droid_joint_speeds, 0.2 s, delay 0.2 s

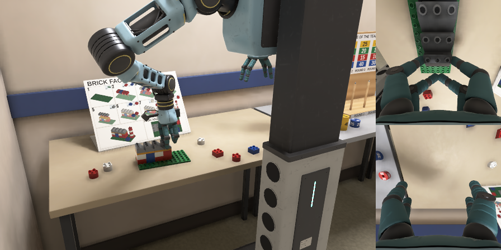R joints 42 54 -56 127 -115 100 153, 366 -187 256, 0 0 -100, 0 100 0, 112, tips 19 -66 131, 19 66 131, -19 66 131, -19 -66 131. L joints 5 65 -52 118 45 -65 -137, 283 259 69, -1 -6 -100, 99 -12 0, 42, tips 19 27 130, 19 -30 131, -19 -6 126, -19 6 125. Torso joints 812. Base. Camera -668 616 510, 85 -39 -35, -42 -91 -2

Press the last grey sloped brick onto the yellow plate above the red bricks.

[0.00, 0.00, 0.00, 0.00, 0.00, 0.00, 0.00, 0.00, 0.000, 0.000, 0.000, 0.000, 0.000, 0.000, 0.000, 0.000, 0.000, 0.000, 0.000, 0.000, 0.00, 0.04, 0.01, 0.05, 0.02, -0.01, 0.01, 0.42, 0.000, 0.052, 0.005, 0.000, -0.047, 0.000, 0.000, -0.096, 0.021, 0.000, 0.094, 0.021, 0.002, 0.000, 0.000, 0.00]
